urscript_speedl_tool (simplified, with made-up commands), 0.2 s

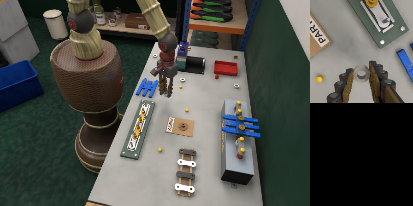R 56 731 790, 1 100 0, -71 1 70, 28. Base. Camera 1623, 0 72 70, 100 0 0

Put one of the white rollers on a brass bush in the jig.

speedl(in_tool([0.176, 0.038, -0.036, -0.01, 0.00, -0.71]), a=5)
rq_move(252)
set_base([0.000, 0.000, 0.00])
